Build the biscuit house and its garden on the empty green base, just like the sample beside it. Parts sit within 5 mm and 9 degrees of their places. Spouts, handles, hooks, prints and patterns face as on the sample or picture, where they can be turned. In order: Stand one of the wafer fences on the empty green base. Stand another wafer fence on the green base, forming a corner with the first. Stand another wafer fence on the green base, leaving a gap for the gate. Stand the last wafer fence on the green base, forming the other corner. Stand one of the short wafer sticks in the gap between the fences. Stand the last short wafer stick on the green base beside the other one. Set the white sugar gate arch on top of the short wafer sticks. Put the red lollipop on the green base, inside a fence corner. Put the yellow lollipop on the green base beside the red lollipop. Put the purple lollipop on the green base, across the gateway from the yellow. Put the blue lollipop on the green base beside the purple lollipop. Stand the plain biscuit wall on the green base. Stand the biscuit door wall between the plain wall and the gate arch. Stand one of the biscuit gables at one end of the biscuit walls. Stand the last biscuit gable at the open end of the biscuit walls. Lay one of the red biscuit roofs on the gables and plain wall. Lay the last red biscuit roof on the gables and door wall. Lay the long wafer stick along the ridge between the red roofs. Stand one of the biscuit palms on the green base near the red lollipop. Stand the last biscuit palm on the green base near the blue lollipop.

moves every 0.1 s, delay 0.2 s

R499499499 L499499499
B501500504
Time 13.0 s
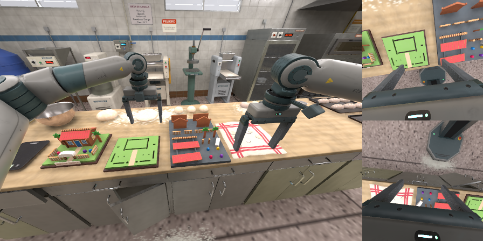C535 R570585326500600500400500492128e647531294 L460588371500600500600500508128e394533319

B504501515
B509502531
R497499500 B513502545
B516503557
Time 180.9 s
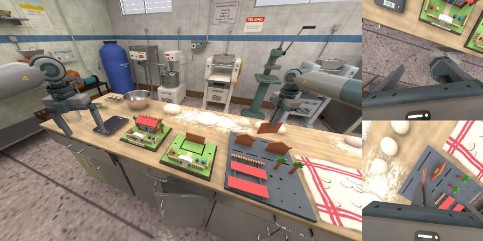C535 R629604384501600500511500401006e645539300 L400588349500600500600500508128e352539281

R464487494500476501500
R464489494500476500500
R464490494500476500500
R464491494500476500500e490492510
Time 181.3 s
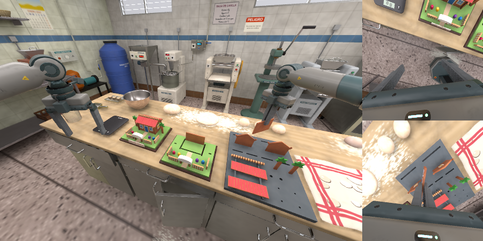C535 R618600383500600500535500406006e644537301 L400588349500600500600500508128e352539281

R464492494500476500500
R464493494500476500500
R464494494500476501500
R464495494500476501500
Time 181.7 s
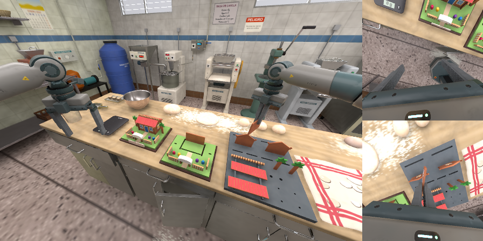C535 R605597381500600500563500422006e642535303 L400588349500600500600500508128e352539281

R464495494500476500500
R464496494500476500500
R465496494500476500500
R465497494499476501500
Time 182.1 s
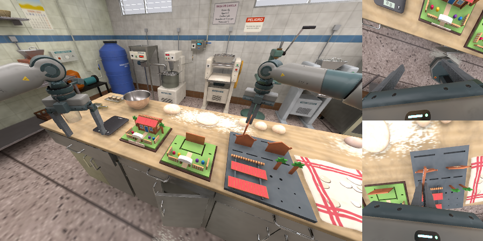C535 R592596380500600500582500443006e638534306 L400588349500600500600500508128e352539281

R464498494500476501500
R464499494500476501500e483495514
R464500494500476500500e482494514
R465500494500476500500e481496515
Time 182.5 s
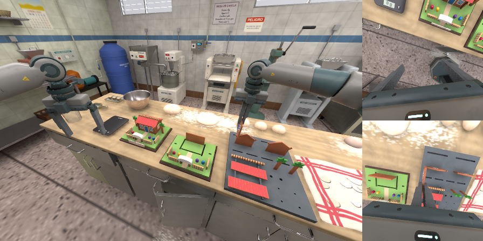C535 R580595378500600500595500469006e634533311 L400588349500600500600500508128e352539281

R465500494500476500500
R465501494500476500500
R465502494500476500500
R465503494500476501500
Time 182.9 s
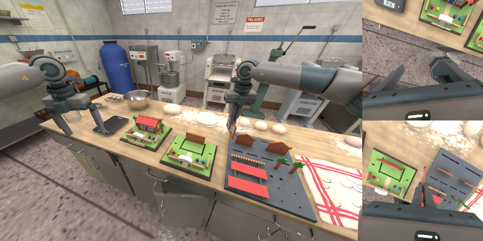C535 R568595377500600500600500497006e629531315 L400588349500600500600500508128e352539281

R465504494500476501500
R464505494500476501500
R465506494500476500500
R465507494500476500500
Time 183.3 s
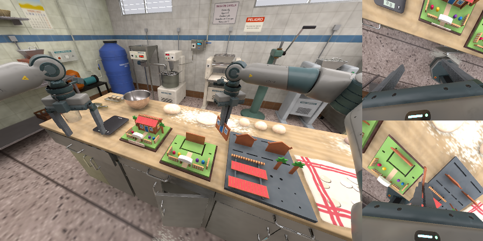C535 R556597375500600500597500525006e623531320 L400588349500600500600500508128e352539281

R465508494500476500500
R465510494500477501500
R465511494500476501500e475504515
R465513494500476501500
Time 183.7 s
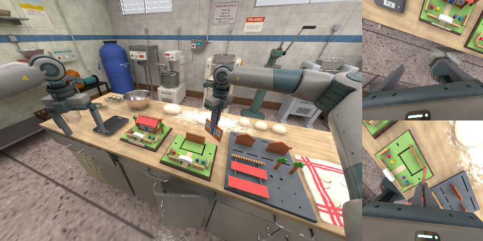C535 R546599374500600500588500548006e616532325 L400588349500600500600500508128e352539281

R465515494501476500500
R465519493501476500500
R466522494500476500500
R467528494500477501500
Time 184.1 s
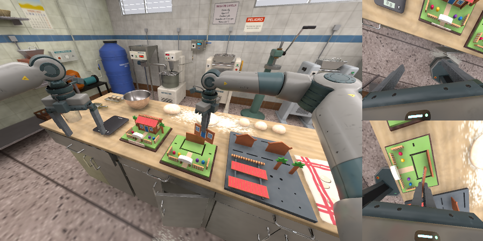C535 R532604372500600500568500573006e608534330 L400588349500600500600500508128e352539281

R468533495500479501500
R475537495500483501500
R483537496500488500500
R491530498501493500500
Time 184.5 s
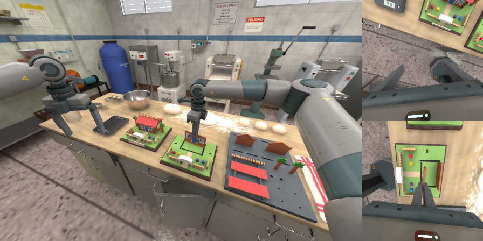C535 R521614370500600500546500589006e599539334 L400588349500600500600500508128e352539281

R497522498
R499511499
hold
R501500499
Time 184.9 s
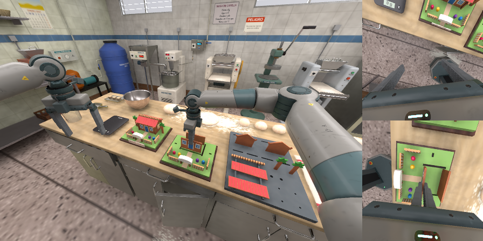C535 R517625370500600500539500592006e595546337 L400588349500600500600500508128e352539281

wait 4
R503499499
hold
hold
hold
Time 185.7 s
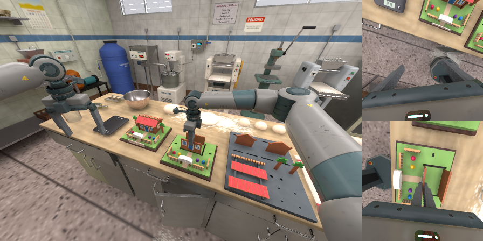C535 R517625370500600500539500592006e595547337 L400588349500600500600500508128e352539281

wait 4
R501500499500499500500
R501502499
R501504499
R501505500
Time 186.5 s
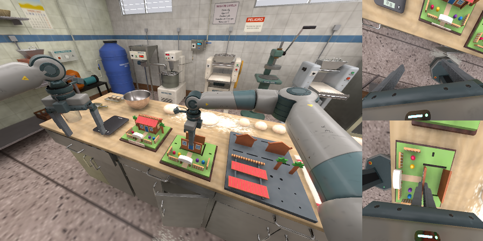C535 R517626370500600500538500592006e595547337 L400588349500600500600500508128e352539281

R501506500
R501506499
R501506499
R501505498
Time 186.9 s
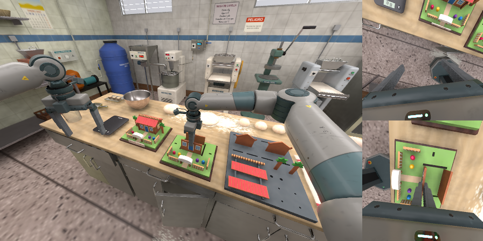C535 R518627370500600500538500593006e595548337 L400588349500600500600500508128e352539281

R501505499
R501505499
R501504499
hold
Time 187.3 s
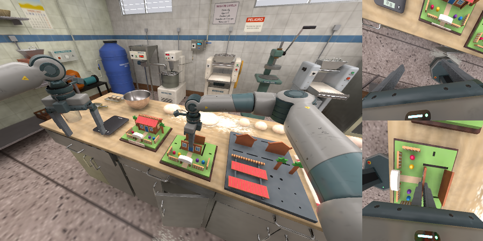C535 R517630370500600500538500593006e595549337 L400588349500600500600500508128e352539281

hold
hold
R502500499500500500511
hold
hold
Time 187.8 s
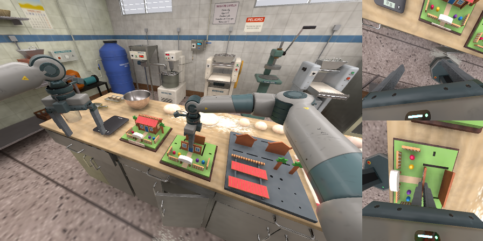C535 R517631370500600500538500593006e595550337 L400588349500600500600500508128e352539281

R501499499
hold
hold
hold
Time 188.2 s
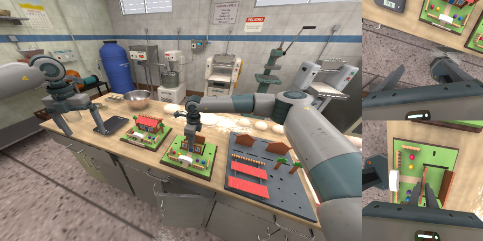C535 R518631370500600500538500593017e595550337 L400588349500600500600500508128e352539281

hold
hold
hold
hold
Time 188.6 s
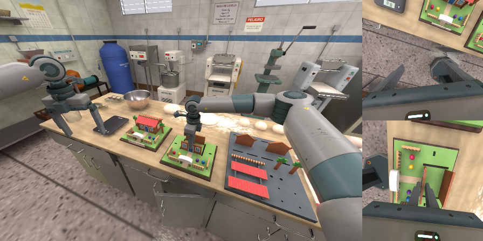C535 R518631370500600500538500593017e595550337 L400588349500600500600500508128e352539281

hold
R501493499
R501485499e498491500
R502474499e499484499
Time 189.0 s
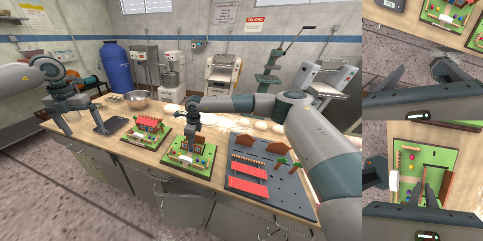C535 R518631370500600500538500593017e595550337 L400588349500600500600500508128e352539281

R505467499
R516462501
R530460504
R546464507
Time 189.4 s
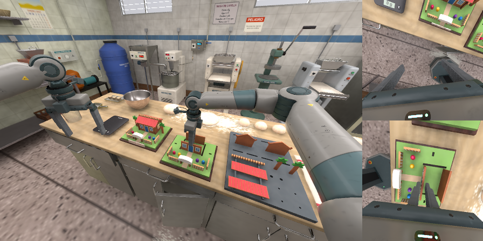C535 R518624370500600500538500593017e596545337 L400588349500600500600500508128e352539281

R558470508499500500507
R565478510
R568484510e541496478
R569490511
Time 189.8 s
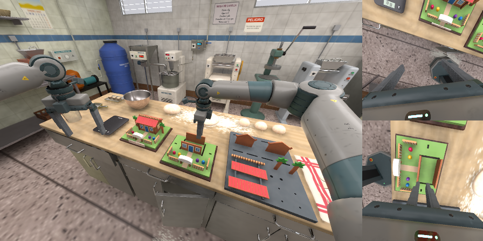C535 R528613372500600500538500593021e606540332 L400588349500600500600500508128e352539281

R570493511
R571497511
R571500510
R570503510
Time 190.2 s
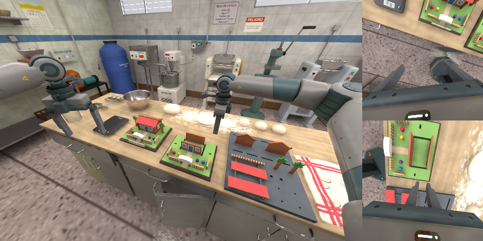C535 R554608376500600499538501593024e621539323 L400588349500600500600500508128e352539281

R570506510e528506477
R568508510
R565511510
R557513508
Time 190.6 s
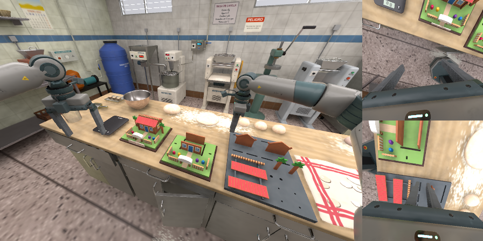C535 R577609380500600499538501593024e632542315 L400588349500600500600500508128e352539281

R546516507
R531515504501500500500
R518513502
hold
